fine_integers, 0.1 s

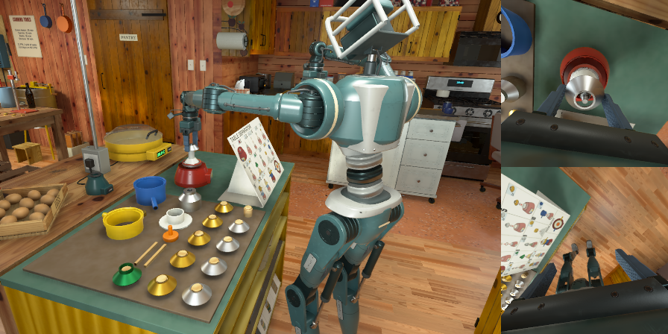R 395 -131 376, 0 0 -100, 0 -100 0, 110. L 596 382 167, 0 0 -100, 65 -76 0, 68. Base. Camera -599 882 566, 77 -53 -36, -56 -83 3
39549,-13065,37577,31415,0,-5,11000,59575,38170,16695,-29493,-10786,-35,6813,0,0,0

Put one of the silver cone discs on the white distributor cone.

39547,-13075,37579,31413,2,-4,11000,59573,38169,14295,-29493,-10781,-58,5827,-5,6,0
